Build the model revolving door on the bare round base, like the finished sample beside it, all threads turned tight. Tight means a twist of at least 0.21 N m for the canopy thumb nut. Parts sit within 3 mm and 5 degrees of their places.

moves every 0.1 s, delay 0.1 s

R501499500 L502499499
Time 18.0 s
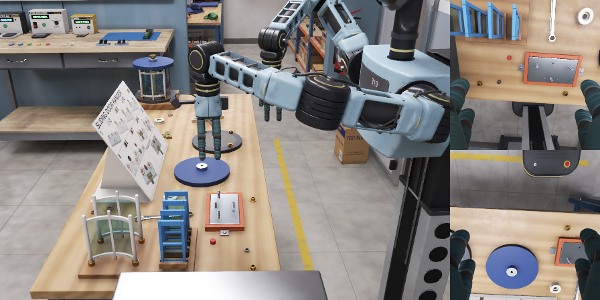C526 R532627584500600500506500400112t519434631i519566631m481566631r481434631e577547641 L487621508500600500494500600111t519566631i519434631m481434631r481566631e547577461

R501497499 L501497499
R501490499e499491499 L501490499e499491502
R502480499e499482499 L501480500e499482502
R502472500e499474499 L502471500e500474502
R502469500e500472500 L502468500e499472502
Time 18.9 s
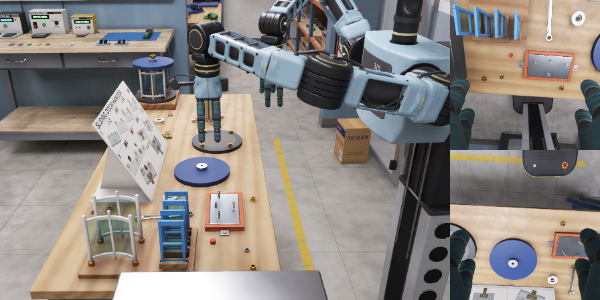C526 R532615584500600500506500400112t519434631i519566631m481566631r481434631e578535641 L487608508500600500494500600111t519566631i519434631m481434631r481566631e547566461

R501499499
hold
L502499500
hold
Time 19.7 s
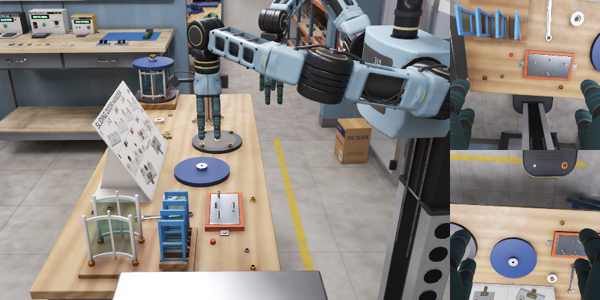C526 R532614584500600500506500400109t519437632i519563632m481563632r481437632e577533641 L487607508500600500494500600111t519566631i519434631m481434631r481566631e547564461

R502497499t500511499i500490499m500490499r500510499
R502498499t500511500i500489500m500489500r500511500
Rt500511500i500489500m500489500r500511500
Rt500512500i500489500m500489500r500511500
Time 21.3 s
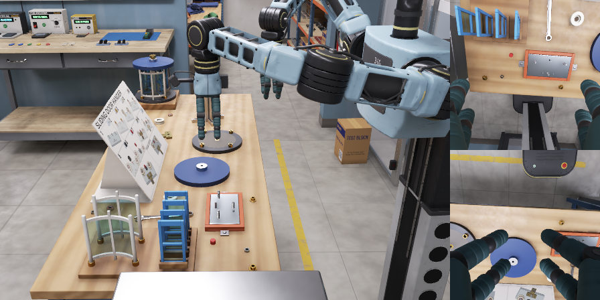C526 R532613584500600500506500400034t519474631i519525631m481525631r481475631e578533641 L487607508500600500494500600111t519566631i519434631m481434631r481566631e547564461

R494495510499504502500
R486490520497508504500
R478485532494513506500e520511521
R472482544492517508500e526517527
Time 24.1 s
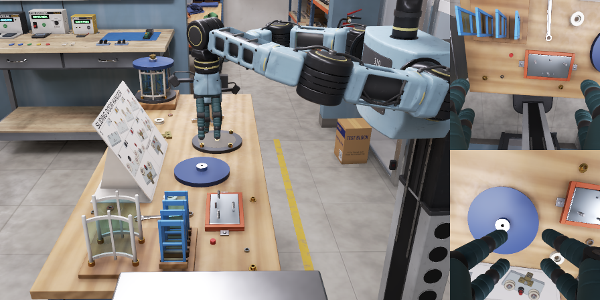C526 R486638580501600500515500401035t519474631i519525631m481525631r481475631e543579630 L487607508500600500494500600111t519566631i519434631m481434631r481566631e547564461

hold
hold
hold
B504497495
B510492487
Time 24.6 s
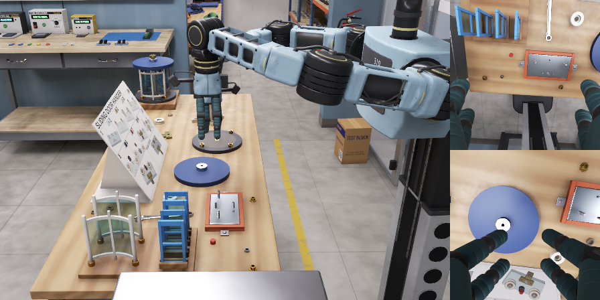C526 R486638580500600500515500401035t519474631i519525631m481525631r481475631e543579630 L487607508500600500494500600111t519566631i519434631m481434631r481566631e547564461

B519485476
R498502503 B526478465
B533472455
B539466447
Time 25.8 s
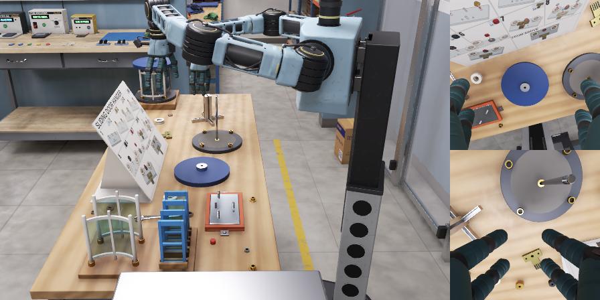C526 R474638675500600500473500404035t519474631i519525631m481525631r481475631e548579698 L445608609500600500535500594111t519566631i519434631m481434631r481566631e481564541

B536469452
B529475461
B522482471
B514489481
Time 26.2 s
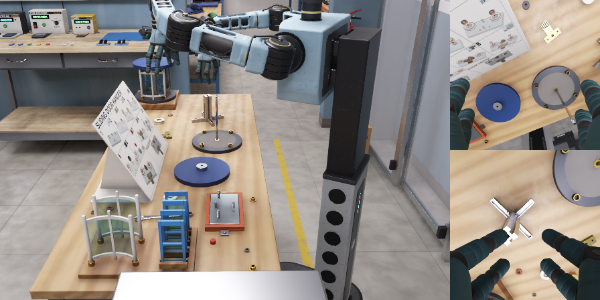C526 R479638708500600499460500408035t519474631i519525631m481525631r481475631e555579720 L442607647500600499548500588111t519566631i519434631m481434631r481566631e467564574

hold
hold
hold
R496507496 B501500499
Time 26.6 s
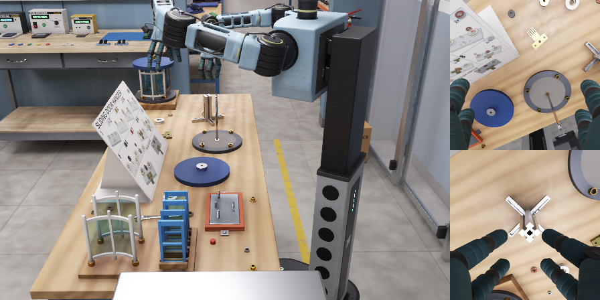C526 R481638715500600500457500410035t519474631i519525631m481525631r481475631e558579724 L442607655500600500551500586111t519566631i519434631m481434631r481566631e465564582

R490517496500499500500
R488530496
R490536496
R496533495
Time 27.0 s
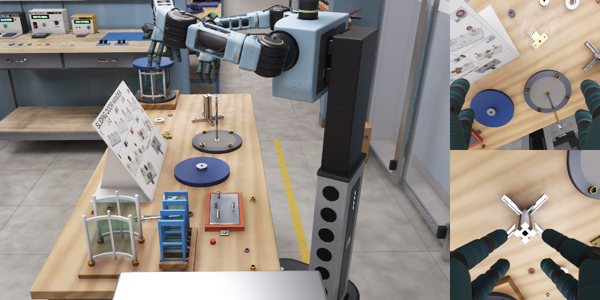C526 R479643714500600500457500410035t519474631i519525631m481525631r481475631e554581723 L441607655500600500551500586111t519566631i519434631m481434631r481566631e465564583

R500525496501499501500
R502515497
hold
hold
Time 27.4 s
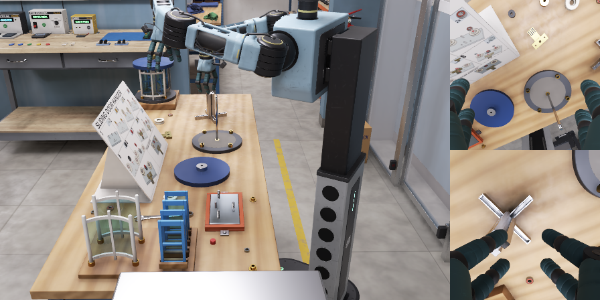C526 R478652713500600500458500409035t519474631i519525631m481525631r481475631e553585722 L441607655500600500551500586111t519566631i519434631m481434631r481566631e465564583

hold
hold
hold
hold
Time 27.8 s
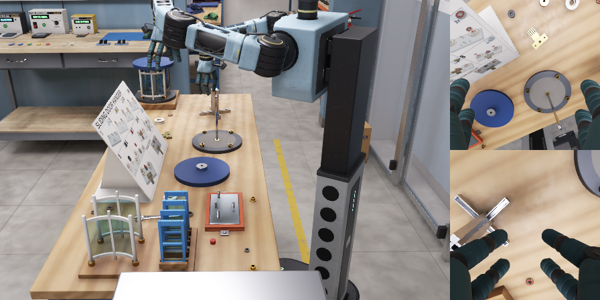C526 R477653713500600500458500409035t519474631i519525631m481525631r481475631e553586722 L441607655500600500551500586111t519566631i519434631m481434631r481566631e465564583

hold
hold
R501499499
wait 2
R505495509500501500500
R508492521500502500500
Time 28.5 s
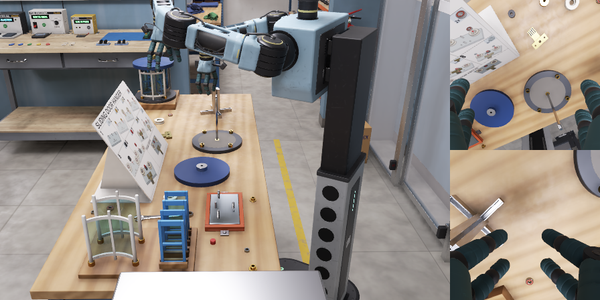C526 R478653713500600500458500409035t519474631i519525631m481525631r481475631e553586722 L441607655500600500551500586111t519566631i519434631m481434631r481566631e465564583

R513490536500503500500
R516490546500504500500
R519492552500504500500
R519496551500504500500
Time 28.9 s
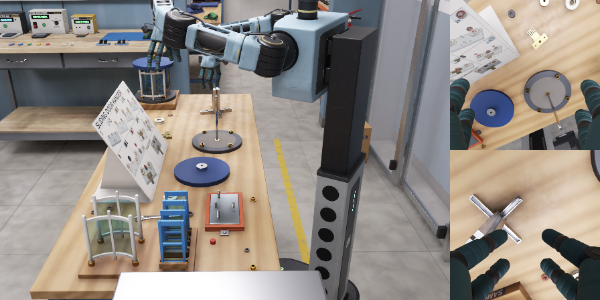C526 R482650725500600500455500411035t519474631i519525631m481525631r481475631e557585724 L441607655500600500551500586111t519566631i519434631m481434631r481566631e465564583

R514504538
R509512522501502500500
R504512509
hold
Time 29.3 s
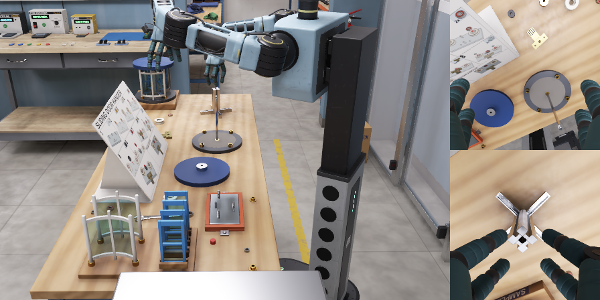C526 R486652737500600500452500412035t519474631i519525631m481525631r481475631e562585726 L442607655500600500551500586111t519566631i519434631m481434631r481566631e465564583

hold
hold
hold
R501507498t500505500i500494500m500494500r500506500
R501515498
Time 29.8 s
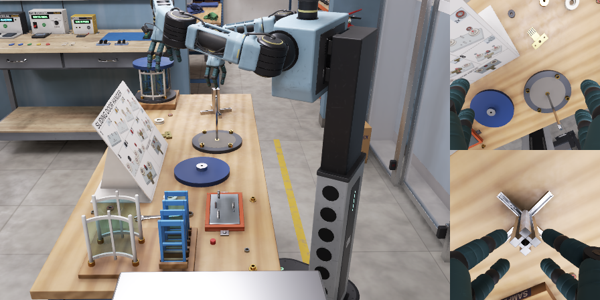C526 R486653738500600500452500412035t519474631i519525631m481525631r481475631e562586726 L441607655500600500551500586111t519566631i519434631m481434631r481566631e465564583

R501521498t500505500i500494500m500494500r500506500
R501520499t500505500i500494500m500494500r500506500
R501513499500500500500t500505500i500494500m500494500r500506500
Rt500505500i500494500m500494500r500506500
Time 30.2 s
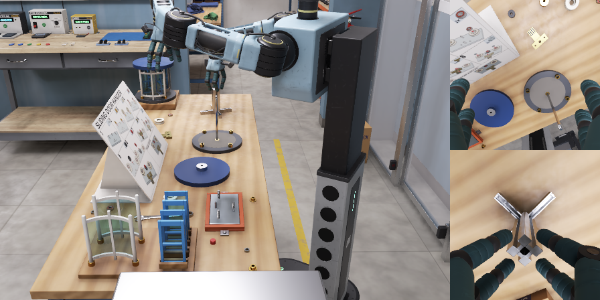C526 R486659738500600500452500412022t519480631i519519631m481519631r481481631e561588726 L441607655500600500551500586111t519566631i519434631m481434631r481566631e465564583

Rt500505500i500494500m500494500r500506500
Rt500505500i500494500m500494500r500506500
Rt500505500i500494500m500499500r500503500
Rt500505500i500497500r500500499
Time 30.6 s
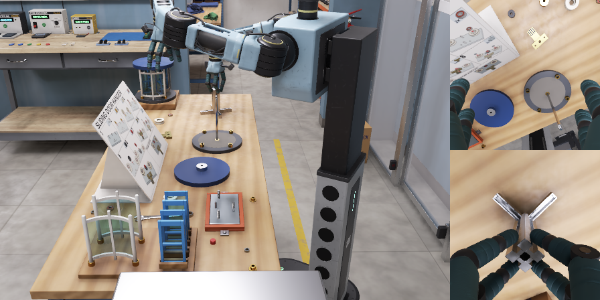C526 R486660738500600500452500412009t519487631i519512631m481513632r481487632e561589725 L441607655500600500551500586111t519566631i519434631m481434631r481566631e465564583

Rt500503498i500494497m500492497r500508497
Rt500510495i500483491m500480491r500519491
Rt500514493i500476487m500474487r500526487
R500496498i500478488m500477488r500524488
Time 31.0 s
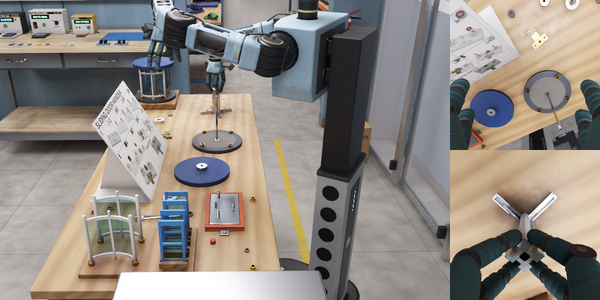C526 R486660738500600500452500412003t519490630i519509631m481511631r481489631e561589725 L441607655500600500551500586111t519566631i519434631m481434631r481566631e465564583

R500483498500499500500
R500466495500498500500t499512494
R497451486500494500500
R494443474500490500500t499513494i500478488m500477488r500524487
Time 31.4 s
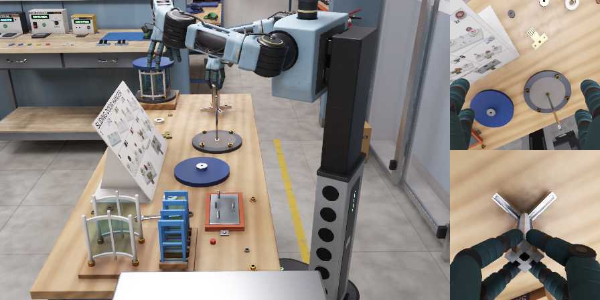C526 R486655737500600500453500412002t519491630i519509631m481510631r481489631e561587726 L441607655500600500551500586111t519566631i519434631m481434631r481566631e465564583

R489446459500484500500t499514493i500475485m500474485r500527485
R485453448500479500500t499516491i500472482m500471482r500530482e482481493
R484461442500476499500t499517491i500471482m500470481r500531481e479484489
R484465440500475499500e475484486
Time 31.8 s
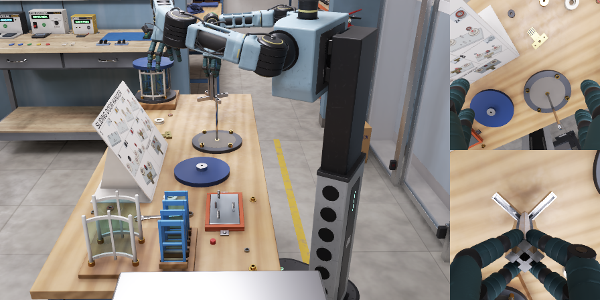C526 R482638724500600500470500404001t519491630i519509630m481510631r481490631e560581726 L442607655500600500551500586111t519566631i519434631m481434631r481566631e465564583

R487466440500475499500
R490466441500475500500
R495465442499475500500
R500466442499475500500
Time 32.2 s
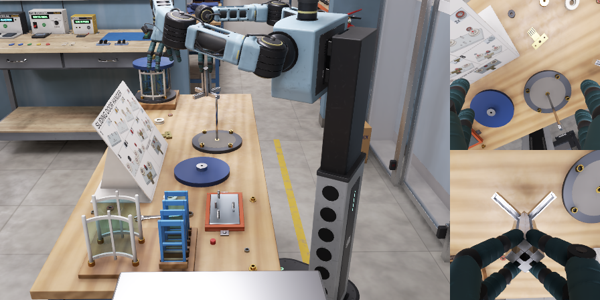C526 R477627705500600501499501400001t519491630i519509630m481510631r481490631e553575722 L441607655500600500551500586111t519566631i519434631m481434631r481566631e465565583

R505466442499475500500
R509467442500475500500
R514467442500475500500
R518467443500475500500
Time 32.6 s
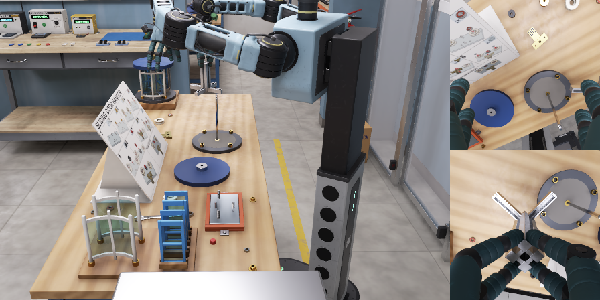C526 R477616686500600500528500404001t519491630i519509630m481510631r481490631e547571718 L441607655500600500551500586111t519566631i519434631m481434631r481566631e465565583

R522466443500475500500
R524467444499476500500
R525475445499476499500
R523485449499478499500
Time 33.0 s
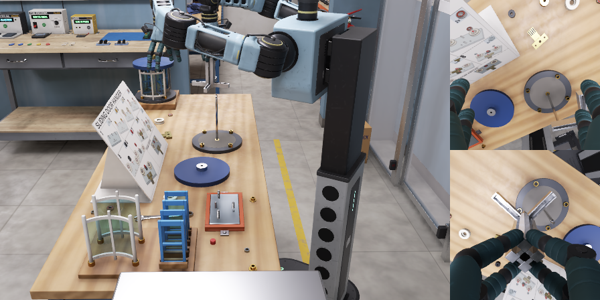C526 R484605667499600501554501416001t519491630i519509630m481510631r481490631e544566713 L441607655500600500551500586111t519566631i519434631m481434631r481566631e465565583

R517503463500483499500
R510516479
R505518492
R502511498499499500500
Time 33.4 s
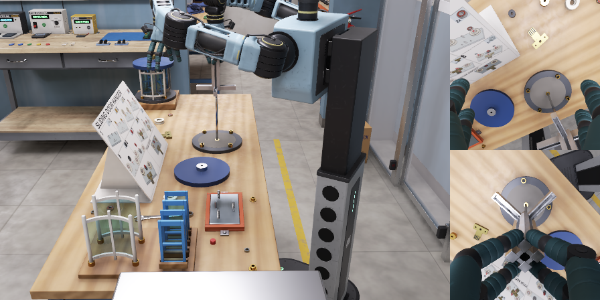C526 R488606655500600501568501427001t519491630i519509630m481510631r481490631e540565709 L441607655500600500551500586111t519566631i519434631m481434631r481566631e465565583

R502503500
hold
hold
hold
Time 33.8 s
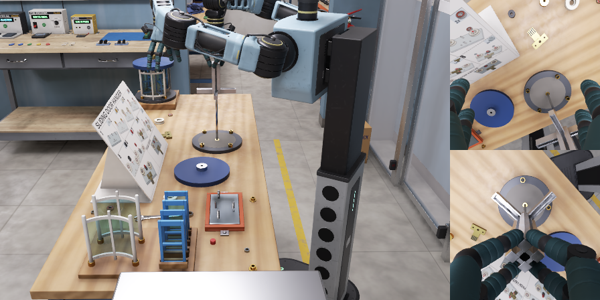C526 R489608655500600500569500427001t519491630i519509630m481510631r481490631e540566710 L441607655500600500551500586111t519566631i519434631m481434631r481566631e465565583

R501500499499501500500
R500501500498501500500
R501502500
R501502500
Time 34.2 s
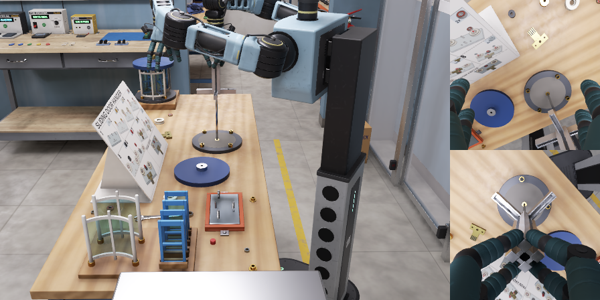C526 R488609655500600499568499427001t519491630i519509630m481510631r481490631e540566710 L441607655500600500551500586111t519566631i519434631m481434631r481566631e465565583

R502503499
R501504499
R501504499
R501504500
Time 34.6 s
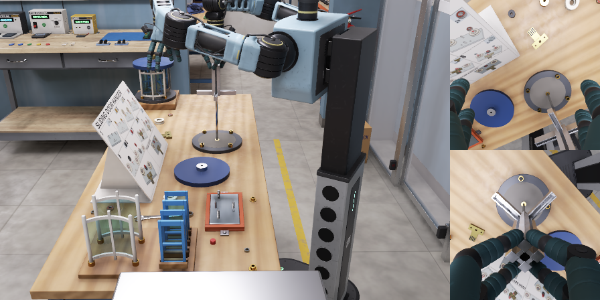C526 R488610655500600498568499427001t519491630i519509630m481510631r481490631e540567711 L441607655500600500551500586111t519566631i519434631m481434631r481566631e465565583

R501503500
hold
hold
hold
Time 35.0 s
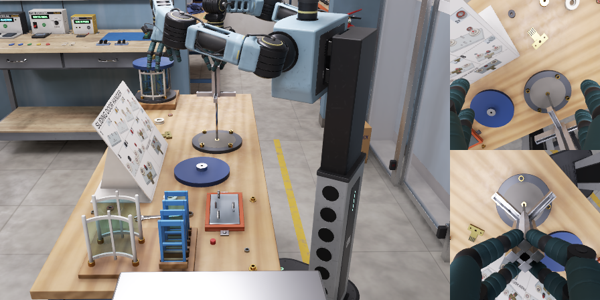C526 R488612655500600498568499427001t519491630i519509630m481510631r481490631e540568711 L441607655500600500551500586111t519566631i519434631m481434631r481566631e465565583

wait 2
Rt499516492i501471482m501470481r501530481
R502499500
Ri501471482m501470481r501530481
Ri501471482m501470481r501530481
Ri501471482m501470481r501530481
Ri501471482m501470481r501530481
Ri501471482m501470481r501530481
R501501500i501471482m501470481r501530481
R501511500i501471482m501470481r501530481
R502525499i501471482m501470481r501530481
R502541499i501471482m501470481r501530481
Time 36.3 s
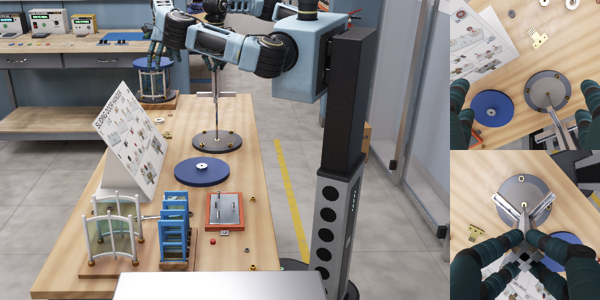C526 R488613655500600498568499427001t519491630i519508630m481510631r481490631e540569711 L441607655500600500551500586111t519566631i519434631m481434631r481566631e465565583

R502551499i501471482m501470481r501530481
R501557500i501471482m501470481r501530481
R502558500t498516492i502471482m502470481r502530481
R502559499500500501500i502471482m502470481r502531481
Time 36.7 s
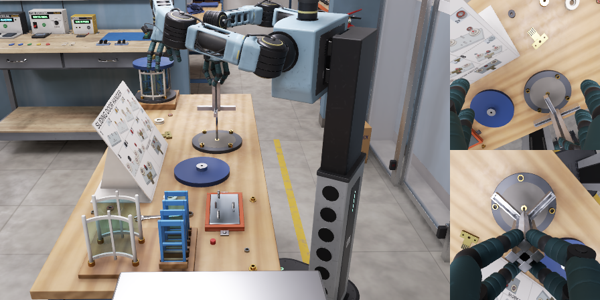C526 R488628655500600498568499427001t519491630i519508630m481510631r481490631e540576712 L441607655500600500551500586111t519566631i519434631m481434631r481566631e465565583

R502557499i502471482m502470481r502530481
R502550499i502471482m502470481r502530481
R502540499i502471482m502470481r502530481
R501529499i502471482m502470481r502530481
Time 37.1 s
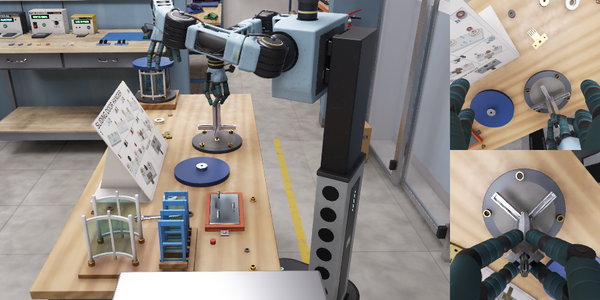C526 R489648655500600498568499427001t519491630i519508630m481510631r481490631e540585712 L441607655500600500551500586111t519566631i519434631m481434631r481566631e465565583

R501521499i502471482m502470481r502531481
R501512499i502471482m502470481r502531481e499503498
Ri502471482m502470481r502531481
Ri502471482m502470481r502531481
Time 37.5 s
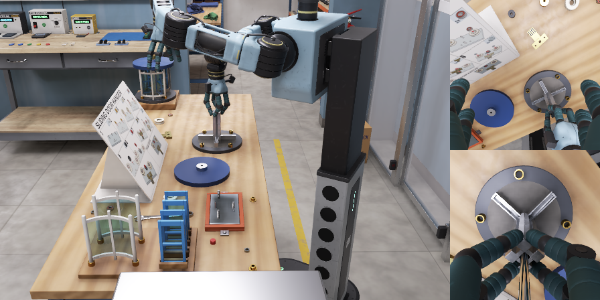C526 R489657655500600498568499427001t519491630i519508630m481510631r481490631e540589711 L441607655500600500551500586111t519566631i519434631m481434631r481566631e465564583

Ri502471482m502470481r502531481
Ri502471482m502470481r502531481
Ri502471482m502470481r502531481
Rt499508496i501484492m501484492r501517492 L503500492500499500500t500488500i500512500m500512500r500488500
Rt500501500i500501500m500501500r500501500 L505501479500498500500
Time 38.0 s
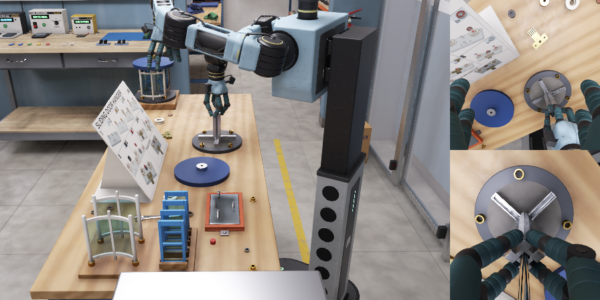C526 R489657655500600498568499427001t519491630i519508630m481510631r481490631e540588711 L441607655500600500551500586111t519566631i519434631m481434631r481566631e465564583

R501498499t500498500i500502500m500502500r500498500 L508504462500497500500t500489500i500511500m500511500r500489500
R501498499t500496500i500504500m500504500r500496500 L510508447500495500500t500489499i500510499m500510499r500489499
R501491499t500489500i500511499m500510499r500489499 L512512437500494500500t500489500i500511500m500511500r500489500
R501478499t499480500i500519499m500518499r500482499 L513514432500493500500t500489500i500511500m500511500r500489500
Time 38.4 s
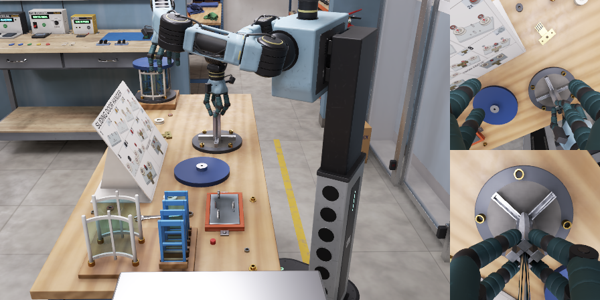C526 R489657655499600498568499427007t519488630i519512631m481513631r481487631e540588711 L443609646500600500548500588088t519552631i519447631m481447631r481553631e462565571

R503462502500501500500t499484501i500516500m500514500r500485500 L513515431499493499500t500488500i500512500m500512500r500488500
R507448505500503500500t500492500i500509500m500508500r500492500 L514515431499493499500t500488500i500511500m500511500r500489500
R515442512500505500500t500500501r500498500 L514515432499493499500t500488500i500511500m500511500r500489500
R524443519500508500500 L514515432499493499500t500488500i500512500m500512500r500488500
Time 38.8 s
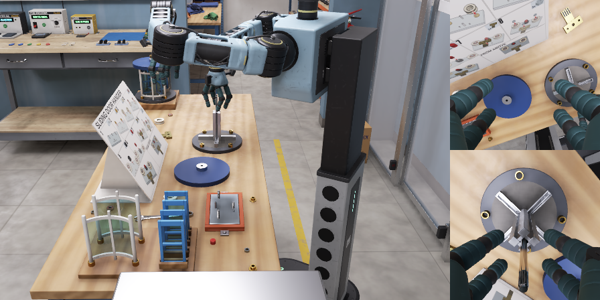C526 R489646656499600498567499426041t518471631i519528631m481528631r481471631e541583713 L446614623499600501541500591060t519537631i519461631m481461631r481539631e462568548

R534450527500511499500t500501500 L514515432499493499500t500493500i500512500m500512500r500488500
R542460533500514499500 L514515432499493499500t500495500i500507500m500507500r500493500
R548470539500517499500 L514515432499494499500t500496500i500506500m500506500r500494500
R551478542500518499500 L513515432499494499500t500496499i500505499m500505499r500495499
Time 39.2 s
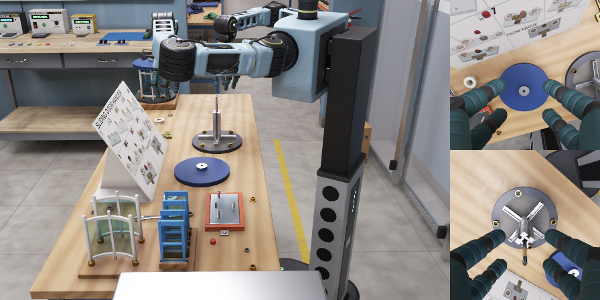C526 R498629663498600498558499419040t519472631i519528631m481528631r481471631e551576721 L449619600500600501534499594037t519526631i519473631m481473631r481527631e469573526

R552484545500519499500 L513515432499493499500t500490497i500515496m500515496r500485496
R551486547500519499500 L513515432499493500500t500499500i500502500m500502500r500498500
R548487549500519499500 L514515432499493500500t500502501
R545487552500519499500 L514515432499493500500e561514465
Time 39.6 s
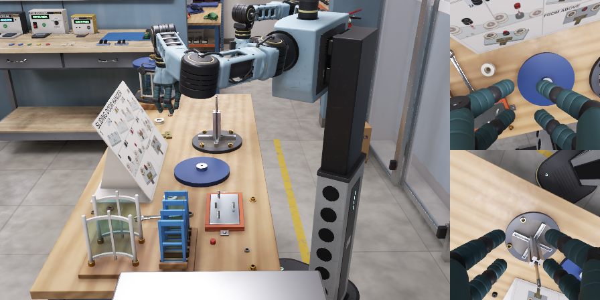C526 R515622677498600498540499408040t519472631i519528631m481528631r481471631e572574730 L453624578500600501526499596020t519518630i519482630m481482630r481518630e485578508

R542487555501519498500e571500503 L513515431499493499500e562515470
R538487557501520498500 L513515431499493499500r500502500
R534486559501520498500 L513515431499493500500i500499500m500499500
R530487561500520499500 L513516432499494500500
